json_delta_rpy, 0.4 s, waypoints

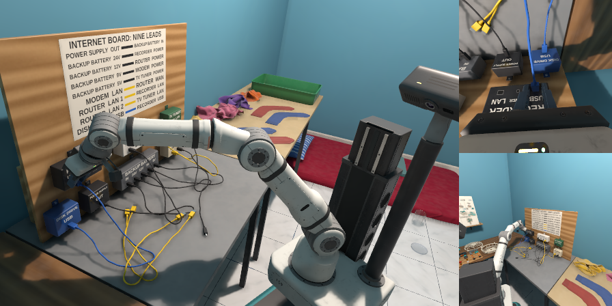R 657 -452 949, 24 -51 -83, 90 43 0, 24. Base. Camera 833 341 1457, -61 -64 -47, -76 64 10

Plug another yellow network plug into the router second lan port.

{"arm": {"position": {"x": -25.1, "y": 34.7, "z": 26.6}, "rotation": {"roll": 0.0, "pitch": 0.2, "yaw": -3.4}}}
